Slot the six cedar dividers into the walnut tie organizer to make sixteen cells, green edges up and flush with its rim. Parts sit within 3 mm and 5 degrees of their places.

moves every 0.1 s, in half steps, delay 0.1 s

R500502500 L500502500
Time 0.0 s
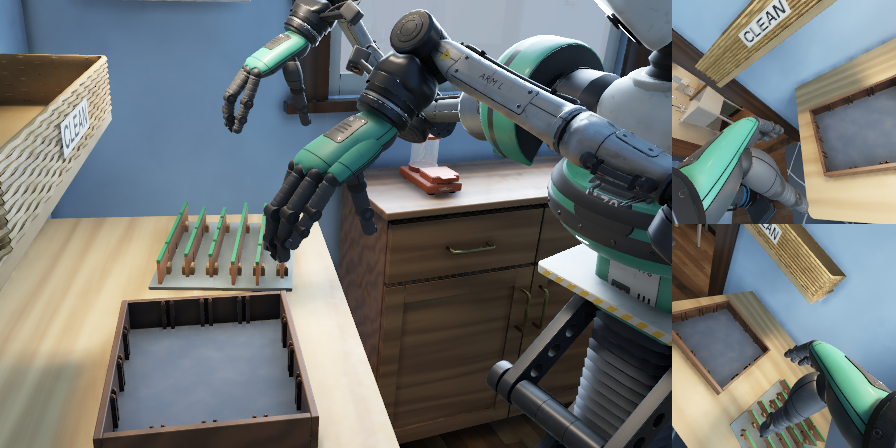C522 R479556497500600500412500452096t515488623i521606624m504606625r487607622l472604602e543565556 L502564411500600500588500548096t515512623i521394624m504394625r487393622l472396602e575537356

hold
Ri501500500r500489501l500498501
Ri502500500m501500500r500458494l502476507
Rm502500500r502437467l506446496
Rm502500500r503449447l507439468
Ri501500500r502476456l505461455
Rr501496479l501489465
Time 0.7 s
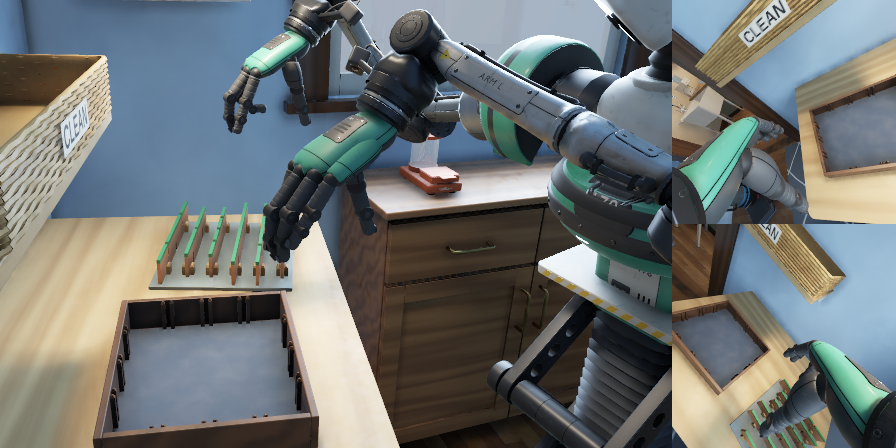C522 R479556497500600500412500452096t515488623i523605624m505606625r488551603l476563606e543565556 L502564411500600500588500548096t515512623i521394624m504394625r487393622l472396602e575537356

Rl500501483
Rr500500498
Rr500501496l501500497
R499502496
R496502489500498500500r500500498
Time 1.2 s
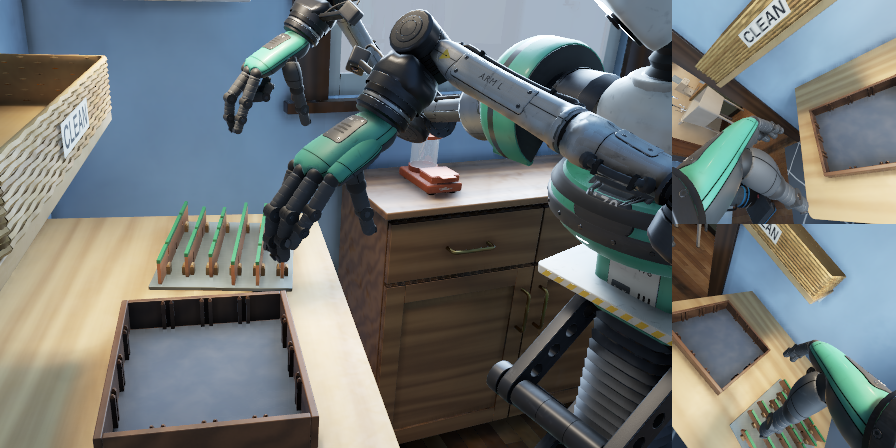C522 R479556497500600500412500452096t515488623i524605624m506606625r490540569l479539560e543565556 L502564411500600500588500548096t515512623i521394624m504394625r487393622l472396602e575537356

R492504481500496500500r500500499e487478499
R489504476500494502500e485478497
R486506472502494502500e485472499
R481506469502494502500e483464497
R479508470502494502500e483460497
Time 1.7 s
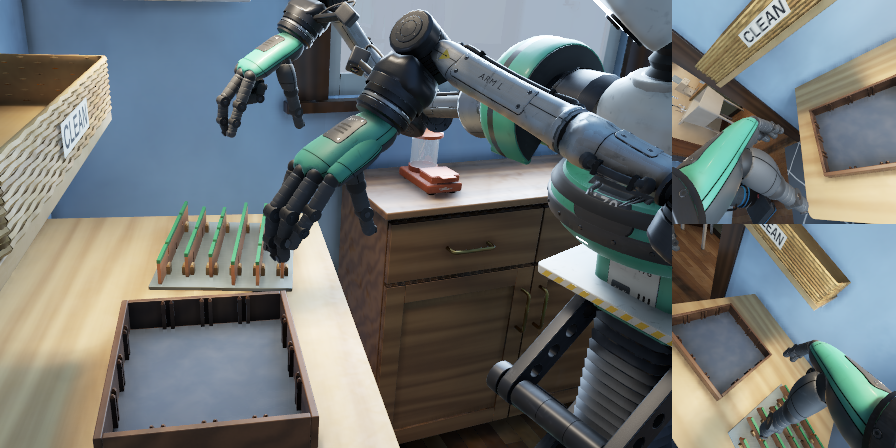C522 R477556492500600501414500449096t515488623i524605624m506606625r490540566l479539560e541561556 L502564411500600500588500548096t515512623i521394624m504394625r487393622l472396602e575537356

R477510470e485456499
R474514475502498502500e487452499
R470514484502500502500e492448500
R468518494503502504500e498446502
R468522505503504504500e506450507
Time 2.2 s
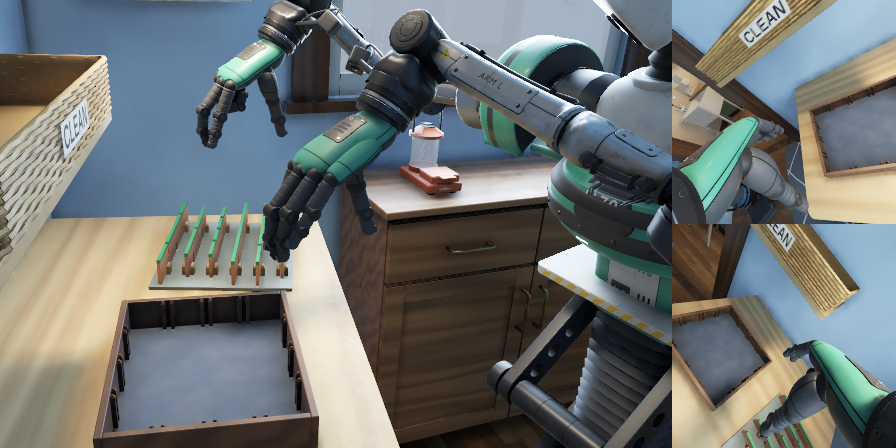C522 R470558485499600504415501447096t515488623i524605624m506606625r490540566l479539560e537551555 L502564411500600500588500548096t515512623i521394624m504394625r487393622l472396602e575536356

R465524519502508502500e510448510
R462524534502512502500e519446512
R461524549503516504500e523452514
R464524565501520504500e530464516
R469524576499522504500e534470517
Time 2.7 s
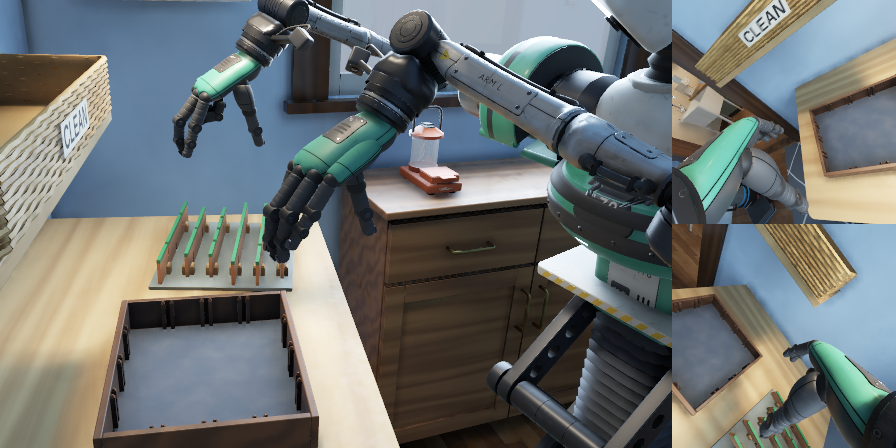C522 R460564491498600507411501454096t515488623i524605624m506606625r490540566l479539560e541539557 L502565411500600500588500548096t515512623i521394624m504394625r487393622l472396602e575537356

R473532585498522502500e534476515
R474528591496524503500e536478515
R479528596496524503500e536486515
R487528595496524503500e540490516
R494528591495522503500e538492515
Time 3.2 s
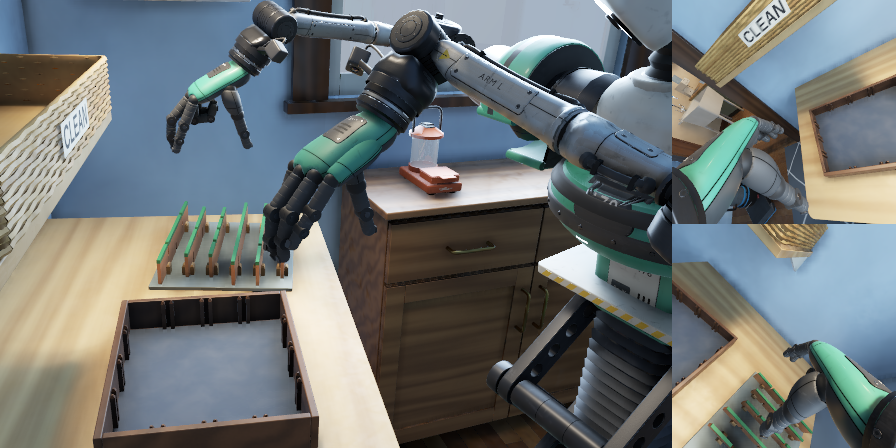C522 R453569511497600505404498471096t515488623i524605624m506606625r490540566l479539560e550533562 L502564411500600500588500548096t515512623i521394624m504394625r487393622l472396602e575537356

R498528586494522501500e535496513
R500524578494520501500e529500510
R503524565496516501500e526502509
R505518552496512503500e522502508
R506516538498510502500e515502505
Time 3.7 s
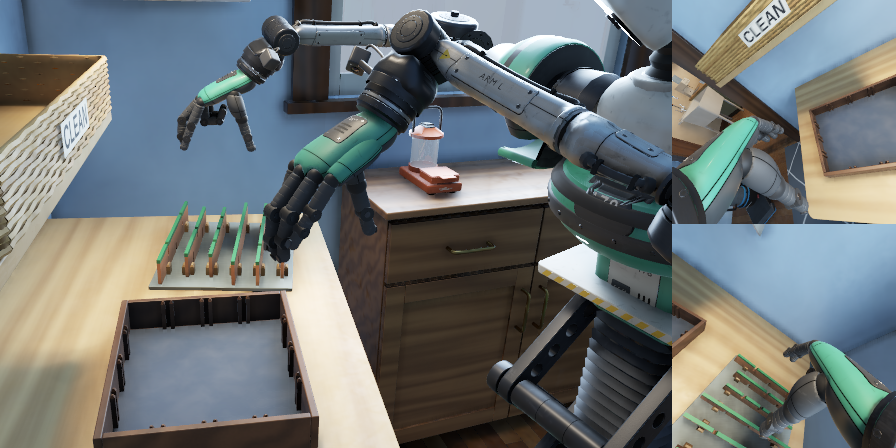C522 R452575533496600501401496490096t515488623i524605624m506606625r490540566l479539560e559532565 L502564411500600500588500548096t515512623i521394624m504394625r487393622l472396602e575537356

R503510524 L502502500
R502508510500502500500
R500502502
hold
hold
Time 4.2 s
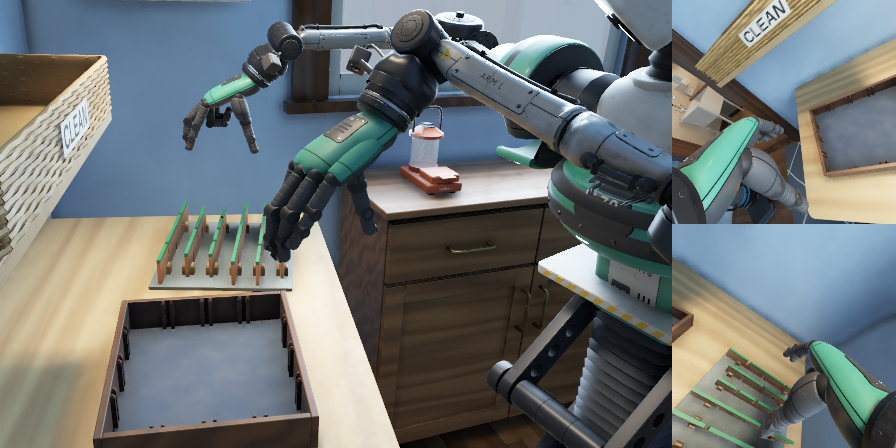C522 R453578540495600500400495495096t515488623i524605624m506606625r490540566l479539560e561532566 L502564411500600500588500548096t515512623i521394624m504394625r487393622l472396602e575537356

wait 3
R502504500
hold
hold
Rt500501500i500497501m500499500 L502502498
R500504500t500506501i500490501m500493500 L505502495
R500506500t500512501i500485501m500488500 L514502487
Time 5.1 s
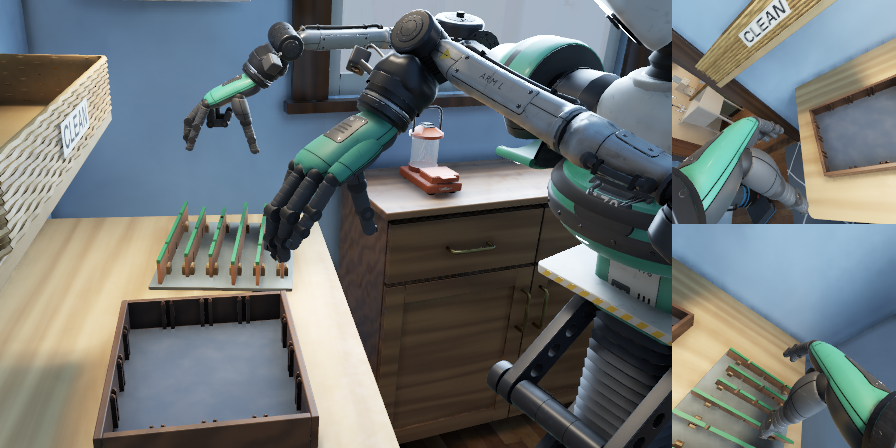C522 R453578540495600500400495495096t515488623i524605625m506606625r490540566l479539560e561532566 L502564411500600500588500548096t515512623i521394624m504394625r487393622l472396602e575537356

R500510500t500514501i500488500m500488500 L522502477
R500516498t500512500i500490500m500488500 L533502464
R502520498t500512500i500489500m500488500 L544502454
R502524500t500513500i500489500m500488500 L549502449
R502526500t500513500i500489500m500488500 L550502447
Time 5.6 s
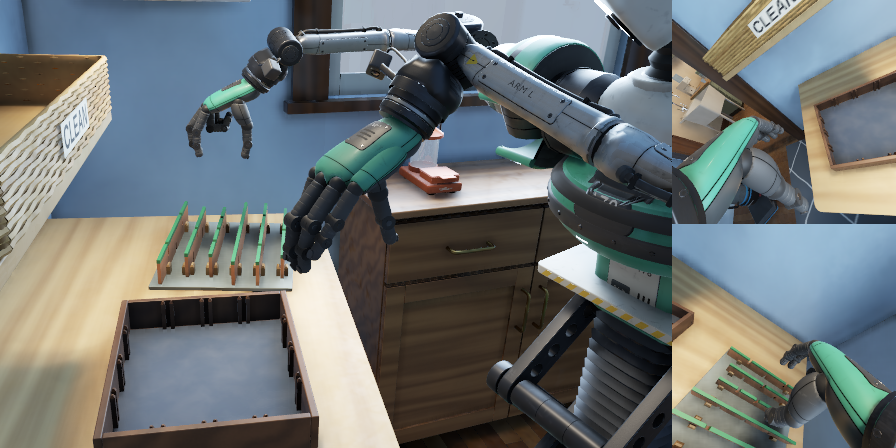C522 R453580540495600500400495495069t515504624i524587626m506590625r490540566l479539560e561532566 L507564405500600500588501548096t515512623i521394624m504394625r487393622l472396602e581538349

R500530500t500511500i500488500m500488500 L550502447e554498454
R500532500t500510500i500488500m500488500 L550502447e557496458
R500532500t500509500i500489500m500488500 L550502447e561496459
R502530500t500510500i500494500m500495500 L550502447e562502463
R502530500t500503500i500496500m500495500 L550504447e563502467
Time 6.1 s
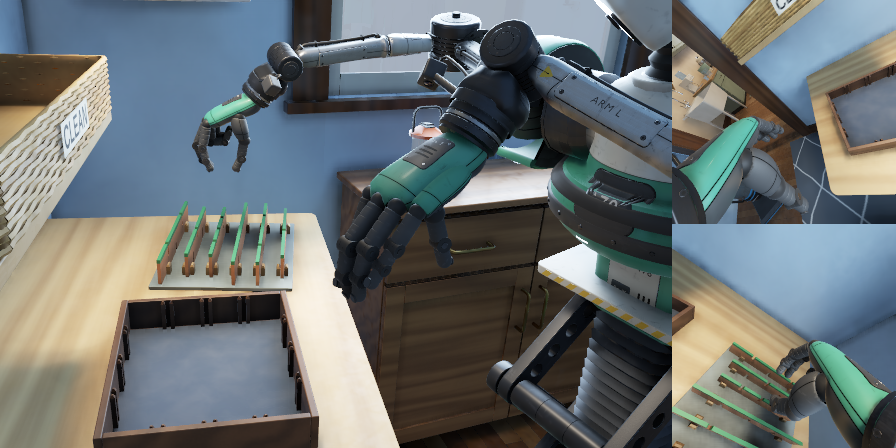C522 R453587540495600500400495495033t515522624i524569626m506571625r490540566l479539560e561532565 L520564391499600500588501548096t515512623i521394624m504394625r487393622l472396602e596540337

R500530500t500504500m500496500 L550502447
R500532500t500502499i500498499m500498499 L550502447
R500530500t501510497i499495498m500496498r500500498l500500498 L551502449
R502530500t500501500i500499500m500499500r500500499l500500499 L550502447
R500530500t500505499i500498500m500497500r500500499l500500499 L550502447
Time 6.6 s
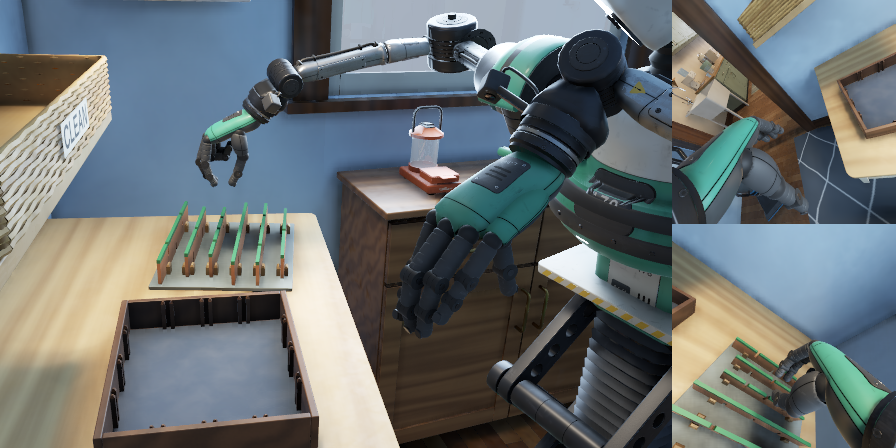C522 R453595540495600500400495495016t515531624i523561625m506564624r490540566l479539560e559533565 L534564376499600500588501548096t515512623i521394624m504394625r487393622l472396602e614542329

R500530500t500508498i500496499m500495499r500500497l500500498 L549502449
R500532500t500498501i500502500m500501500r500500501l500500501 L547502451
R500532500 L539500459
R500530500r500500502 L528502470
R500530500 L517502482502500500500
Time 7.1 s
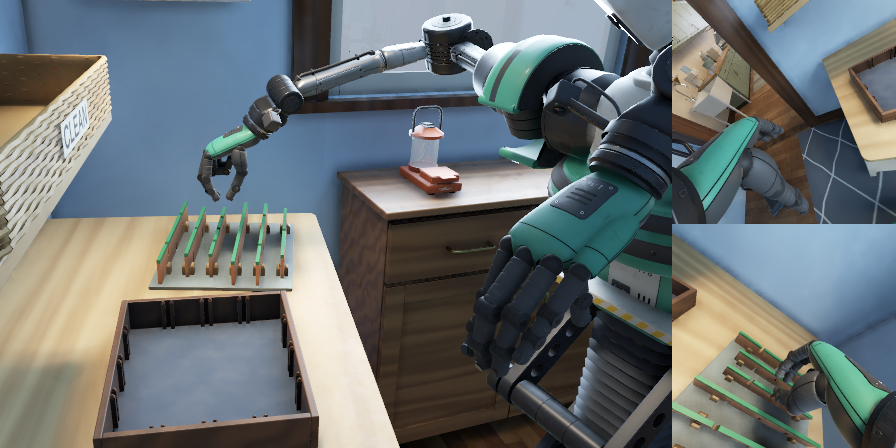C522 R453602540495600500400495495013t515533624i523561625m506562625r490540565l479539559e558534565 L546564364499600499588501548096t515512623i521394624m504394625r487393622l472396602e633543326

R500530500500502500500 L508504490
R500526500
R500524502
R500518500
R500514500
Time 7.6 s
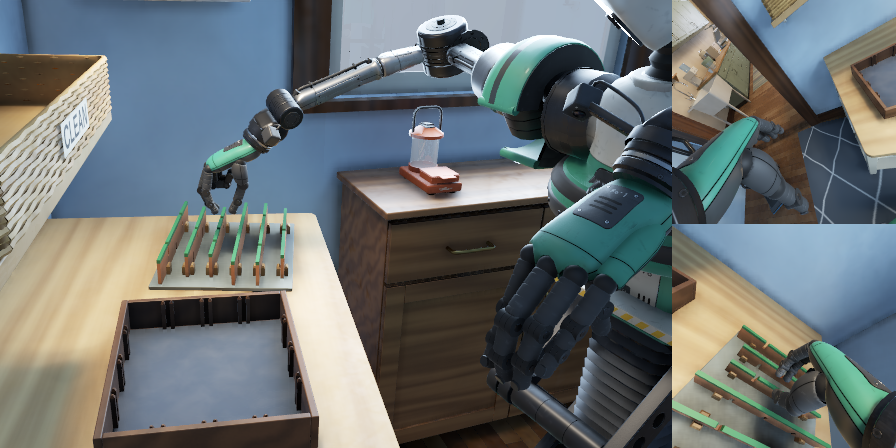C522 R453608540495600500400495496017t515531624i523563625m506563625r490540566l479539560e556535564 L548564361500600500588500548096t515512623i521394624m504394625r487393622l472396602e638543326

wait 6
L500504500
hold
hold
hold
R496510503
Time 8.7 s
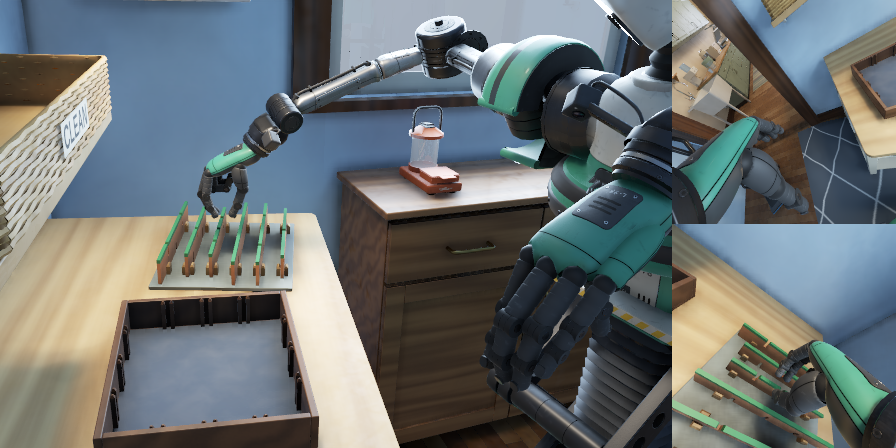C522 R453610540495600500400495496017t515531624i523563625m506563625r490540566l479539560e556535564 L548565361500600500588500548096t515512623i521394624m504394625r487393622l472396602e638543326

R491520506
R482536512
R477546517500502500500
R479540517
R486528511
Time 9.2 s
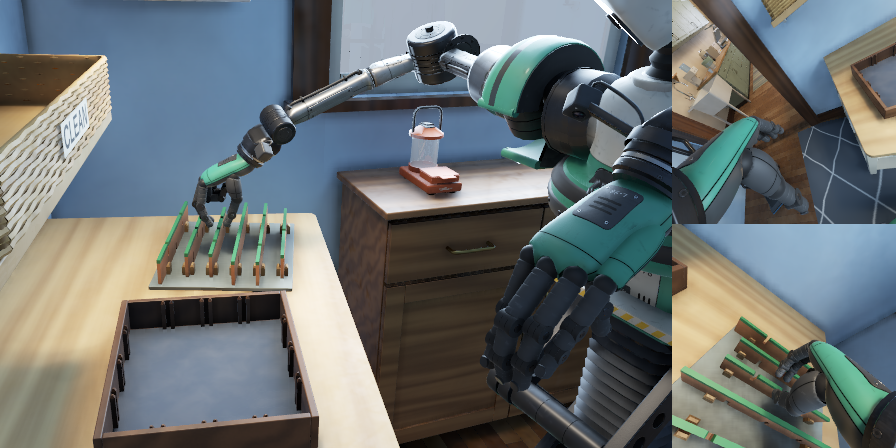C522 R449617543495600500400495497017t515531624i523563625m506563625r490540566l479539560e552538563 L548565361500600500588500548096t515512623i521394624m504394625r487393622l472396602e638543326

R495528505500500500500 L502502500
R498536500
R500536500
R500532500t500503500i500498500m500498500
R500524500t500506500i500496500m500496500
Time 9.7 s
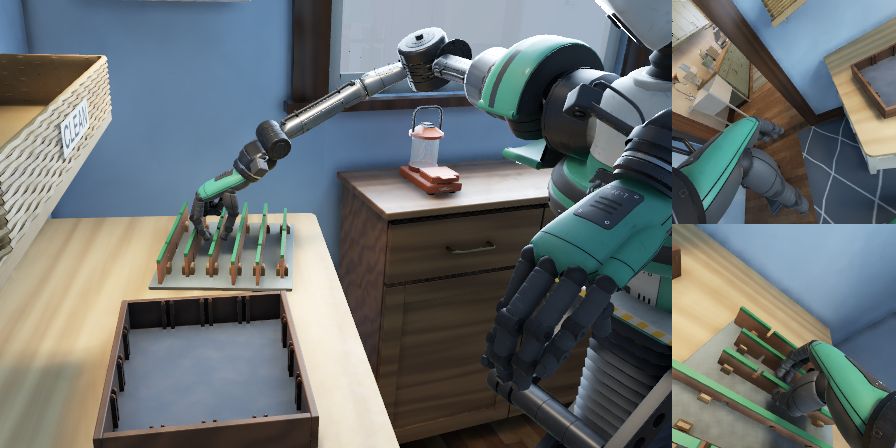C522 R448625544495600500400495497017t515531624i523563625m506563625r490540566l479539560e548541562 L549565361500600500588500548096t515512623i521394624m504394625r487393622l472396602e638543326

R500516500
R500508500t500505500i500496500m500496500
Rt500505500i500496501m500496501
Rt499500499i500496500m500496500
Rt500499500i500495500m500495500
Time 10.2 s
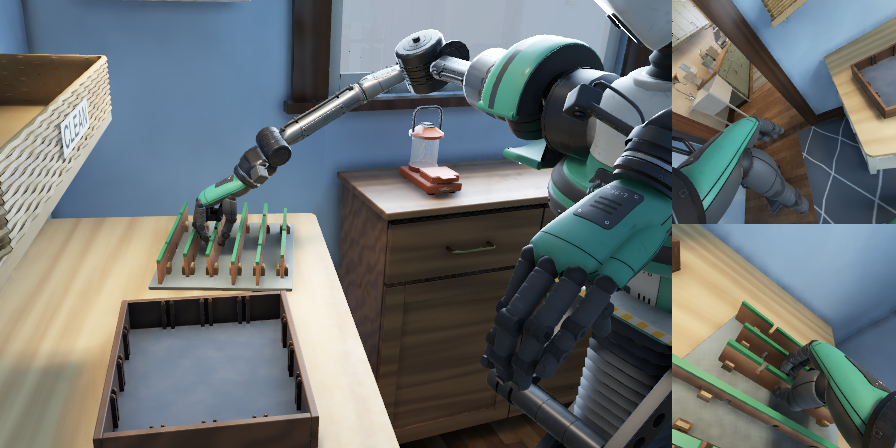C522 R448627544495600500400495497005t515537625i524557626m506557625r490540566l479539560e547542561 L549565361500600500588500548096t515512623i521394624m504394625r487393622l472396602e638543326

Ri500494500m500495500
Rt500506498i500498499m500499499
Rt501515496i499497498m500499498r500501498l500500498
Rt502521493i498495497m500496497r500500497l501500497
Ri498493497m500494497r500500497
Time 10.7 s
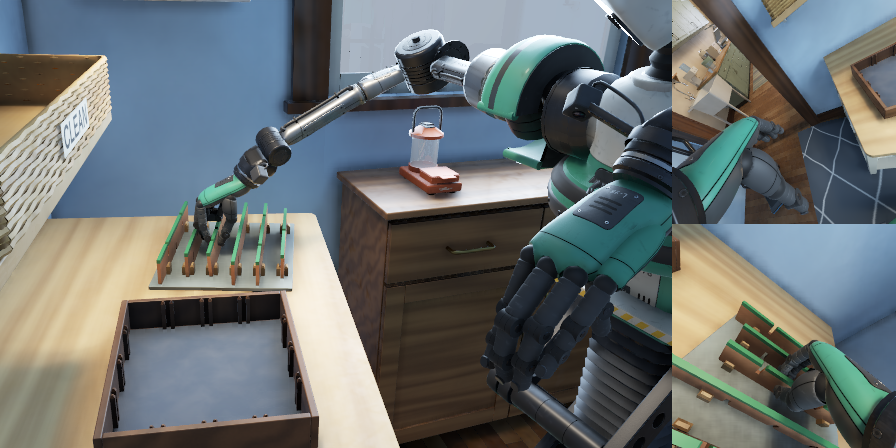C522 R448627544495600500400495497002t515537624i524554626m506555625r490540565l478539559e547542561 L548565361500600500588500548096t515512623i521394624m504394625r487393622l472396602e638543326

Ri498491496m499492496r500500497l501501497
Rt502516494m499492496r500500497
Rr500500497l500500498
Rr500500497l500500498
hold
Rr500501497l500501498
R500496500
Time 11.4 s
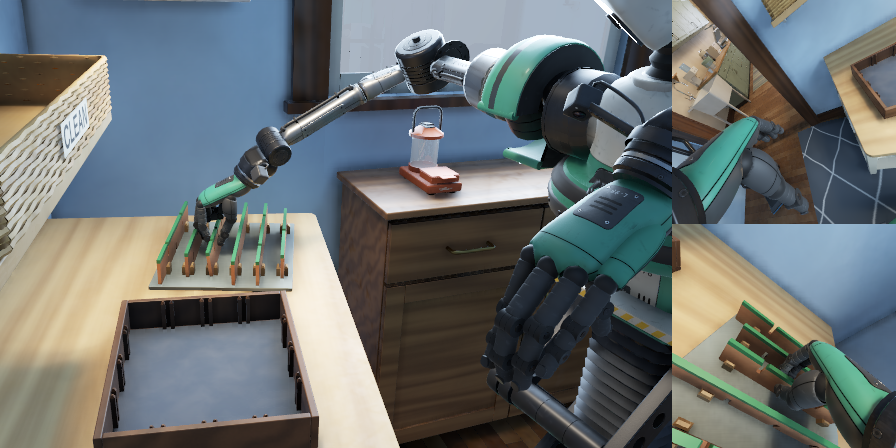C522 R448627544495600500400495497001t515539624i524555625m506555625r490540559l479540554e547542561 L549565361500600500588500548096t515512623i521394624m504394625r487393622l472396602e638543326

R500484500
R500458498r499501499l500501499
R500434498
R502420498
R503424493500496500500r500501499l500500499e527488511
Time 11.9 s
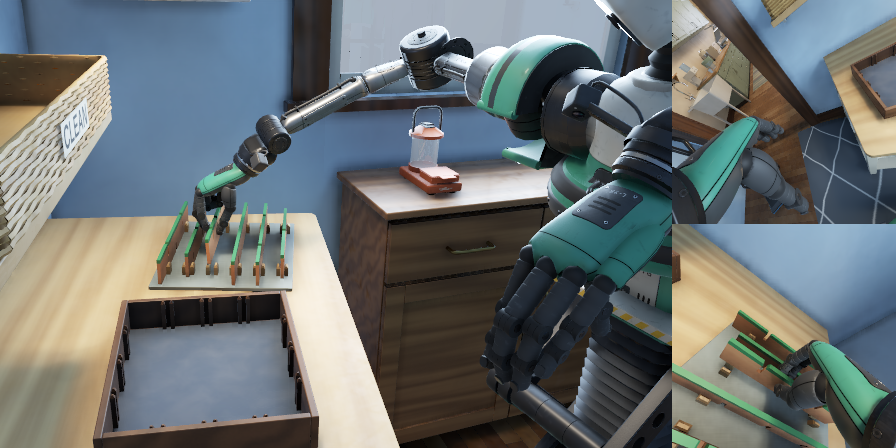C522 R447619544495600500400495497001t515539624i524555625m506555625r490541557l478541552e549539562 L548565361500600500588500548096t515512623i521394624m504394625r487393622l472396602e638543326

R504446479500490500500e520496508
R507472464500482500500e511496504
R509492447500474500500
R512498432498466500500
R514502421498462500500
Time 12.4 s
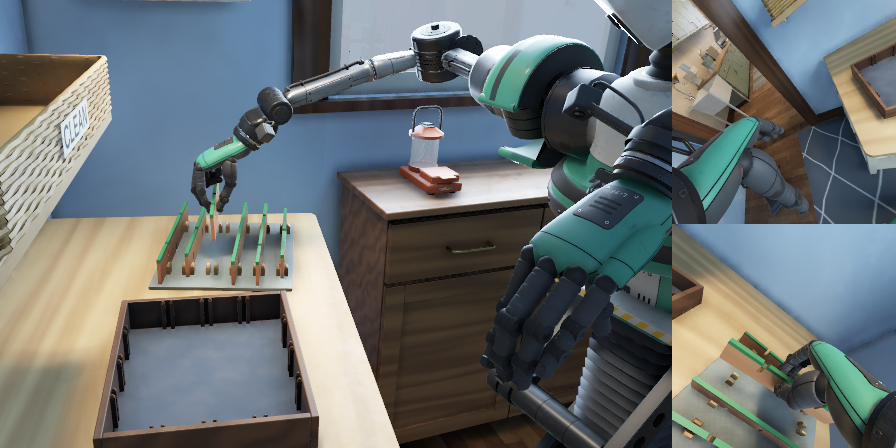C522 R449607537495600500401495485001t515539624i524555625m506555625r490542556l478541551e553537564 L548565361500600500588500548096t515512623i521394624m504394625r487393622l472396602e638544326

R514502419500460500500
R514502418500460500500
R514502419498460500500
R516502419498460502500
R516500419498460502500
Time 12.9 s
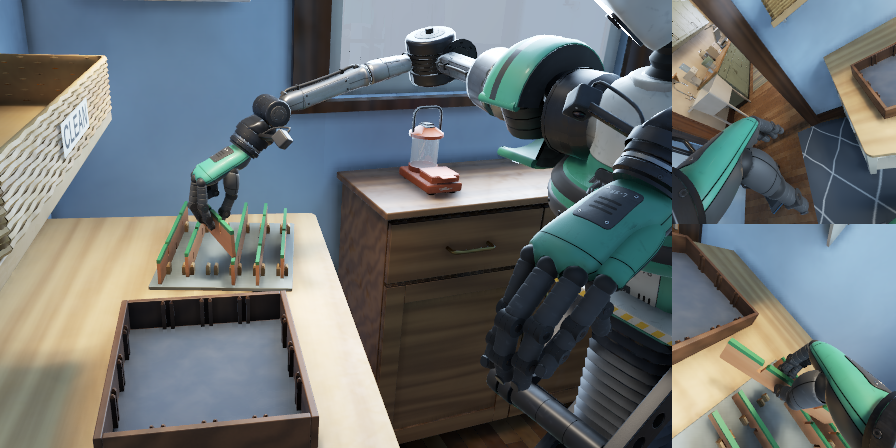C522 R452607519495600498411495455001t515539624i524555625m506555625r490542556l478541551e550540562 L548565361500600500588500548096t515512623i521394624m504394625r487393622l472396602e638543326

R515500417500460500500
R514502419500460500500
R514502419500460500500
R514502419498460500500
R513500418498460500500
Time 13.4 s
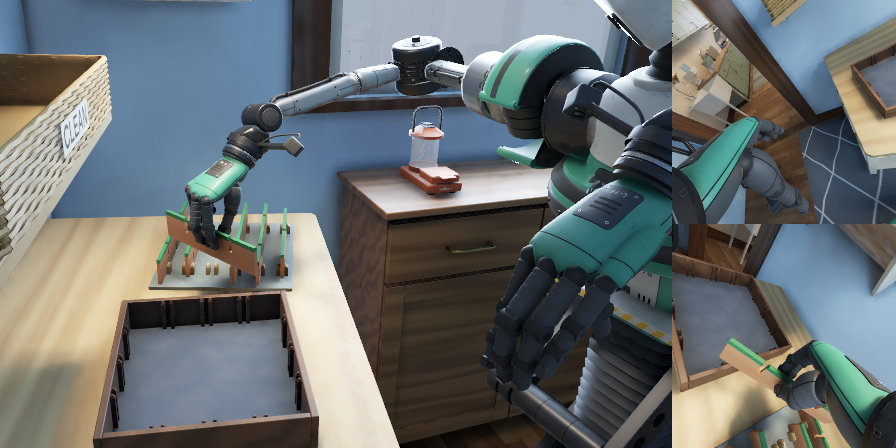C522 R456607495495600496435494424001t515539624i524555625m506555625r490542556l478541551e543544559 L548565361500600500588500548096t515512623i521394624m504394625r487393622l472396602e638543326

R514502419498460500500
R514502419500460500500
R514502419500460502500
R513502418498460502500
R514500419498462500500
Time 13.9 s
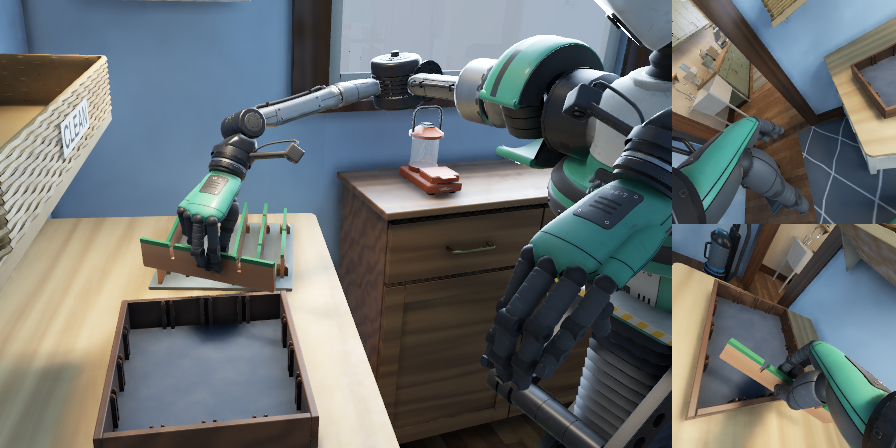C522 R460607474497600494466494406001t515539624i524555625m506555625r490542556l478541551e532550551 L548565361500600500588500548096t515512623i521394624m504394625r487393622l472396602e638543326

R514500419500462500500e455516450
R514502419500460502500e456512446
R514504421498462502500
R513508426498464500500
R510516441500470500500
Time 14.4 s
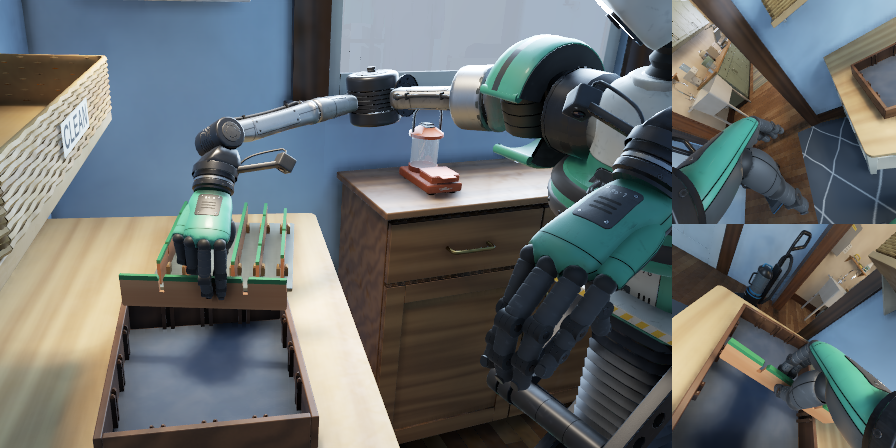C522 R463607453498600493500493400001t515539624i524555625m506555625r490542556l478541551e521556538 L548564361500600500588500548096t515512623i521394624m504394625r487393622l472396602e638543326

R507522454500478500500
R505520473500486502500
R503512487
R502506498500498500500
hold
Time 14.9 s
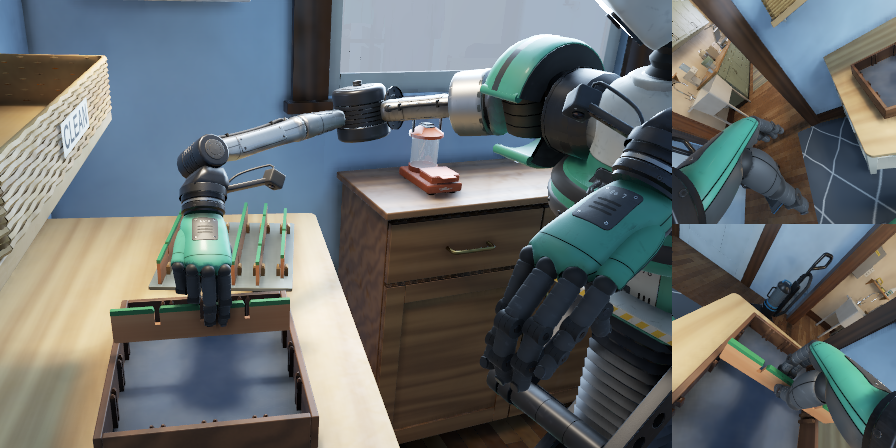C522 R465611443499600493518493402001t515539624i524555625m506555625r490542556l478541551e516560528 L548565361500600500588500548096t515512623i521394624m504394625r487393622l472396602e638543326

hold
hold
R502508498498500500500
R505514497496500501500
R507516494496500501500
R505516495496500503500
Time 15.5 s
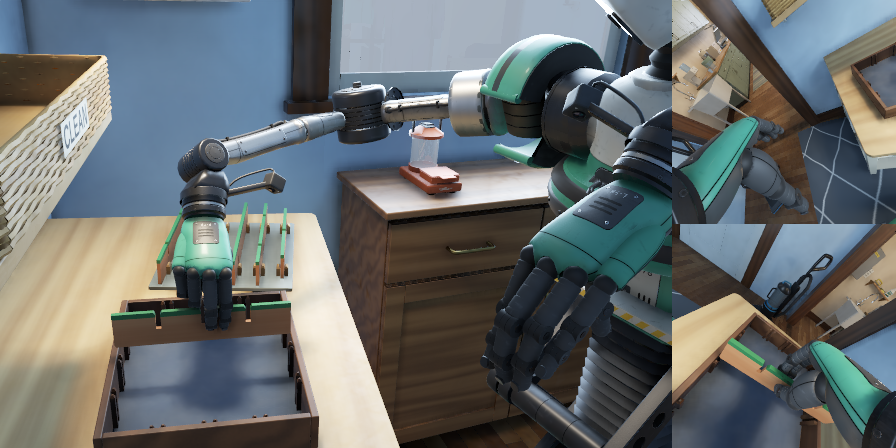C522 R465612442499600491518492402001t515539624i524555625m506555625r490542556l478541551e516561528 L548565361500600500588500548096t515512623i521394624m504394625r487393622l472396602e638543326

R502516498
R500518500
R500516500
R500518500
R500518500
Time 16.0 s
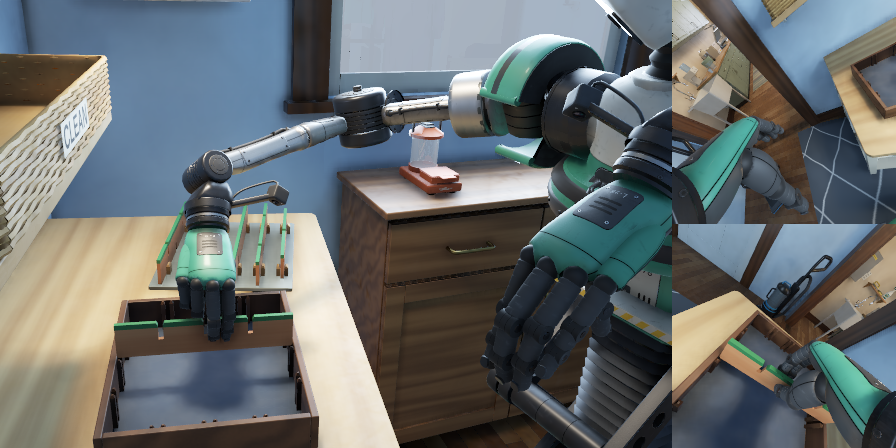C522 R466616441498599490518490402001t515539624i524555625m506555625r490542556l478541551e517562528 L548565361500600500588500548096t515512623i521394624m504394625r487393622l472396602e638543326

R500518500
R500512500
hold
hold
Rt502519492i498489496m500491496r500501500
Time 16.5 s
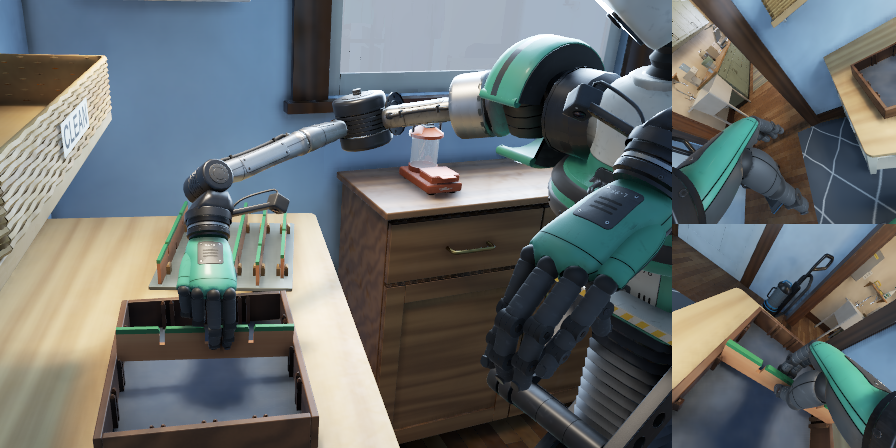C522 R466619441498599490518490402001t515539624i524555625m506555625r490542556l478541551e517563528 L549565361500600500588500548096t515512623i521394624m504394625r487393622l472396602e638543326

R500502500t503528487i497485494m499487494
R500502500500500498500t503529486i497485493m499487493
R498504500501500494500i496484493m499486493
R496504499500500490500
R496508499500498492500
R500510498
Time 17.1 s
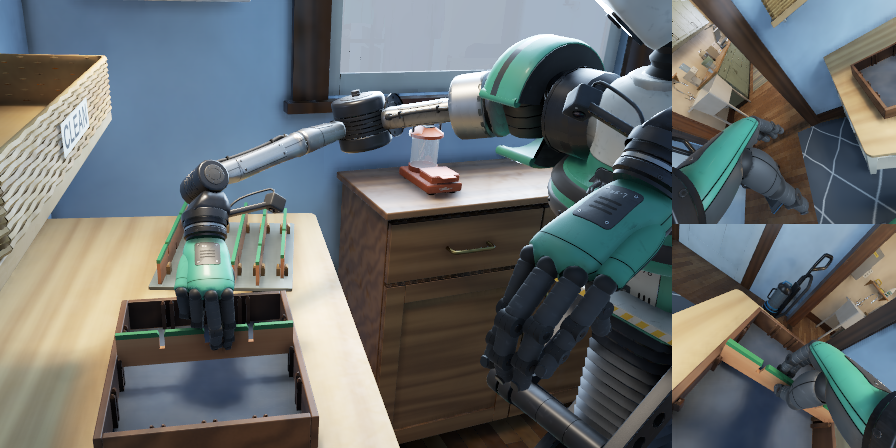C522 R466619441501600490518490402000t516539624i525554625m508555625r490543556l478541551e516564527 L548565361500600500588500548096t515512623i521394624m504394625r487393622l472396602e638543326

R500514500
R500514502
R500514500
R500514500
R500514500
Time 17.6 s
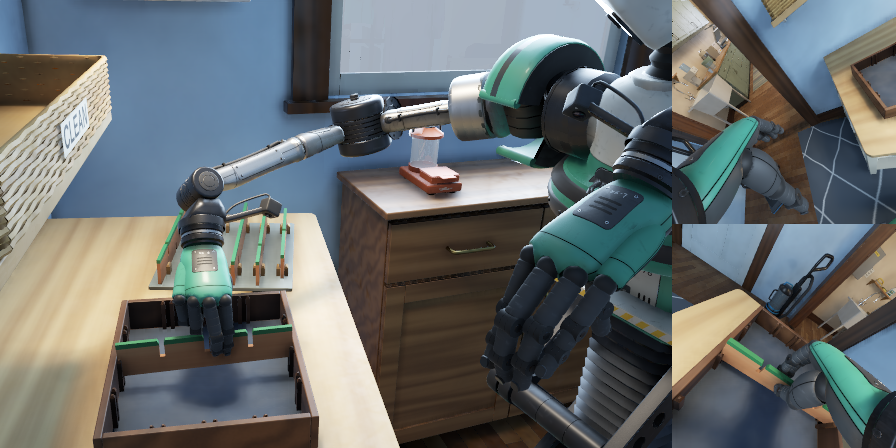C522 R466622441503599490519490402000t516539624i524554625m509554625r490543556l478541551e516565525 L548565361500600500588500548096t515512623i521394624m504394625r487393622l472396602e638543326

R502514500
R500514500
R500514500t504529486m496486492
R500514500
R500514500e496492501
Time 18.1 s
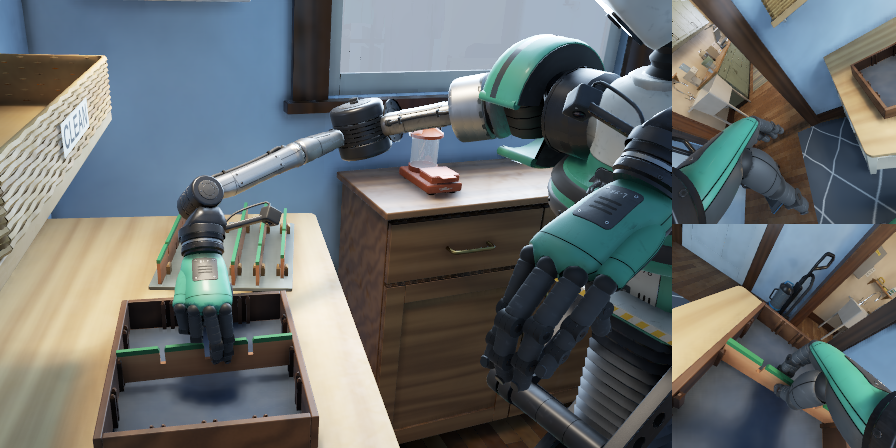C522 R466625441504599490519490402000t516539624i524554625m509554625r490543556l478541551e516566524 L548565361500600500588500548096t515512623i521394624m504394625r487393622l472396602e638543326

R500514500
R498512500
R500512500
R500510500
hold
